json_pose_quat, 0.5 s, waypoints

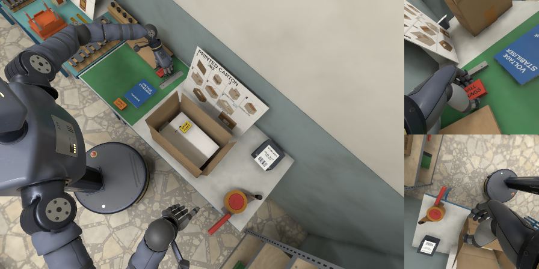R 448 -349 1172, 79 21 -57, -55 -15 -82, 42, tips 15 18 124, 21 75 125, 4 75 125, -12 76 122, -28 78 109. L 521 393 868, -5 -5 -100, -47 88 -2, 35, tips 15 -21 124, 21 -71 125, 4 -71 125, -13 -71 122, -28 -68 110. Base. Camera 402 -284 1969, 20 23 -95, 95 -29 13
{"right": {"position": [0.448, -0.349, 1.172], "rotation": [0.366, -0.703, 0.541, -0.281], "gripper": 0.042, "thumb": [0.015, 0.018, 0.124], "index": [0.021, 0.075, 0.125], "middle": [0.004, 0.075, 0.125], "ring": [-0.012, 0.076, 0.122], "little": [-0.028, 0.078, 0.109]}, "left": {"position": [0.521, 0.393, 0.868], "rotation": [0.031, 0.239, -0.970, 0.016], "gripper": 0.035, "thumb": [0.015, -0.021, 0.124], "index": [0.021, -0.071, 0.125], "middle": [0.004, -0.071, 0.125], "ring": [-0.013, -0.071, 0.122], "little": [-0.028, -0.068, 0.110]}, "base": [0.000, 0.000, 0.000]}

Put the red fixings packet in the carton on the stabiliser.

{"right": {"position": [0.448, -0.348, 1.172], "middle": [0.004, 0.074, 0.125]}, "left": {"position": [0.520, 0.389, 0.908], "gripper": 0.021, "thumb": [0.016, -0.034, 0.122], "index": [0.021, -0.062, 0.123], "middle": [0.004, -0.067, 0.124], "ring": [-0.013, -0.070, 0.121], "little": [-0.027, -0.067, 0.110]}}
